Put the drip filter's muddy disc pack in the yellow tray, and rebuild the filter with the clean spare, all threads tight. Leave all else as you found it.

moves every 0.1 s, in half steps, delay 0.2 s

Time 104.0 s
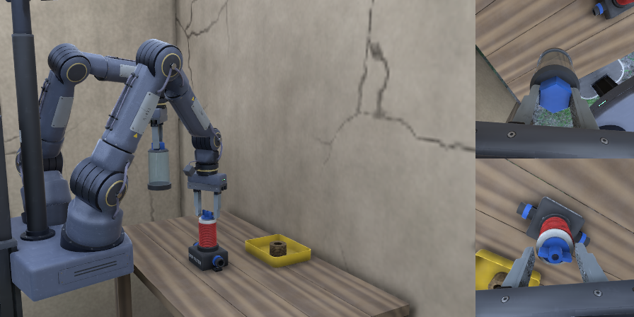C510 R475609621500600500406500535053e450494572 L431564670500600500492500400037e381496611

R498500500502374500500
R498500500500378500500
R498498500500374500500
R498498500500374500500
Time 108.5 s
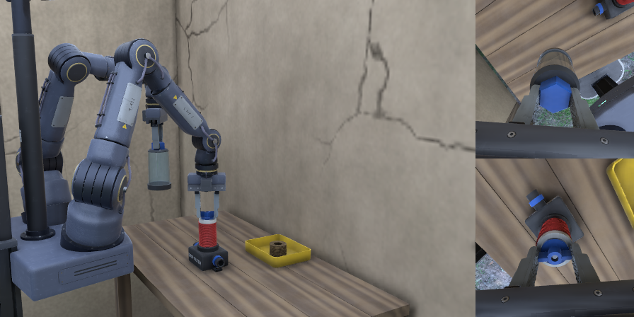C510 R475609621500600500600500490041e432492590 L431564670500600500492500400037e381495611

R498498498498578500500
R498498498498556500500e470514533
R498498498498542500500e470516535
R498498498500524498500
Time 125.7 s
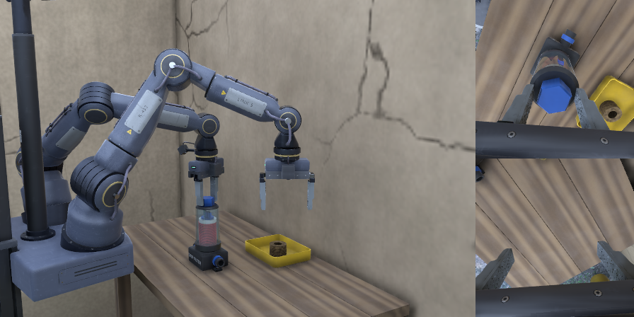C510 R530590573500600500600500500110e458500578 L475598621500600500551500586053e403522594

L496498500500382500500e500500502
L496498502500382500500e502500502
L498498500500384500500e502502500
L498500500500384500500e502500502
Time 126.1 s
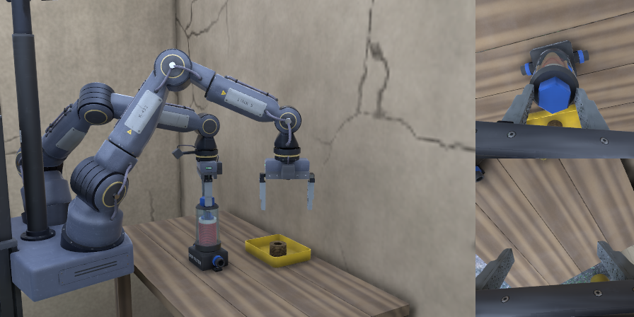C510 R530590574500600500600500500110e458500578 L475599621500600500471500596053e403522594

L498498500500382500500e502502500
L498496502500382498500e500498502
L496498500500382500500e500504498
L496500500500382500500e502504500
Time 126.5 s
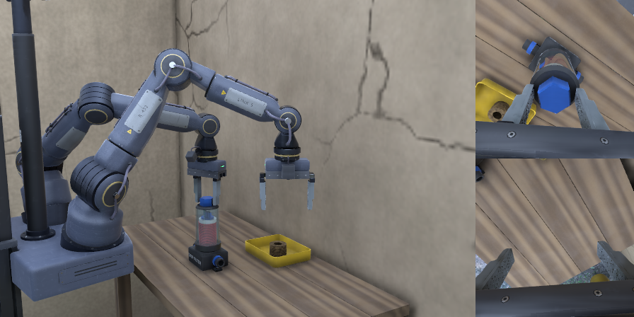C510 R530590573500600500600500500110e458500578 L475599621500600500415500552053e403522594

L498500500500382500500e502502502
L498498500500392500500e502500502
L496498500500430500500
hold
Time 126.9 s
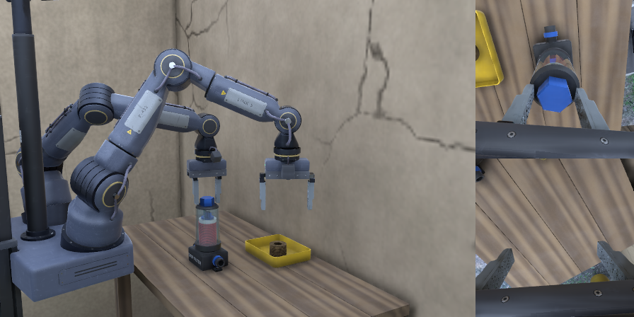C510 R530590573500600500600500500110e458500578 L475599621500600500408500461053e403522594

hold
L498498502500500500476
hold
hold
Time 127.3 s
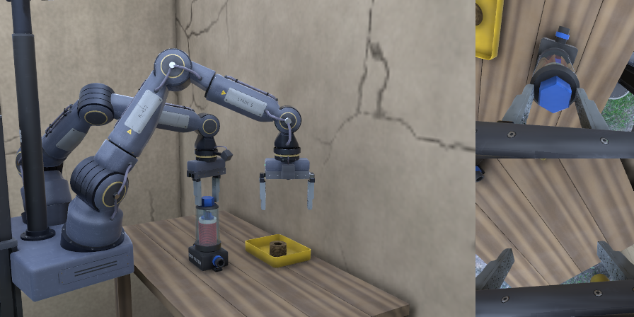C510 R530590573500600500600500500110e458500578 L475599621500600500424499435053e403522594

hold
hold
hold
hold
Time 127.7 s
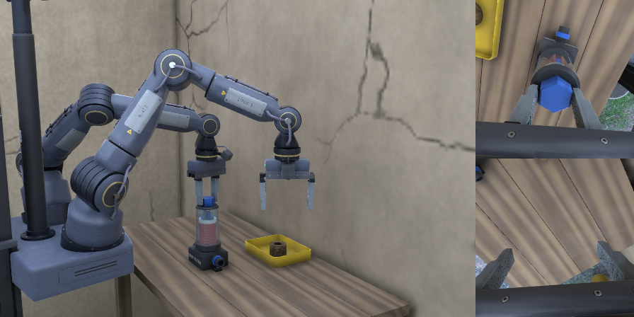C510 R530590573500600500600500500110e458500578 L475598621499600500425499434038e403522594

hold
L498498500500548498500
L498498500500596498500
L498498500500618498500e497474528
L498498500500618498500
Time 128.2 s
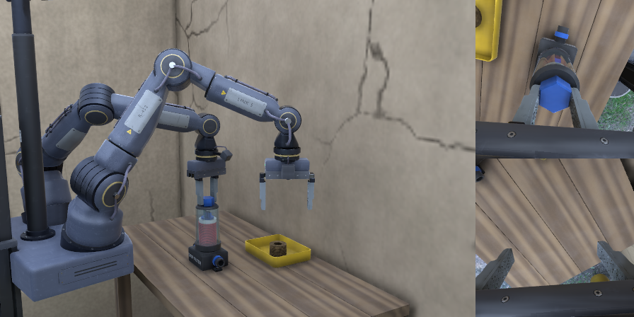C510 R530590573500600500600500500110e458500578 L475598621499600500423499436037e403522595

L496498500500620498500
L496498500498618498500
L496498500498618500500
L496498500498622500500e500488520
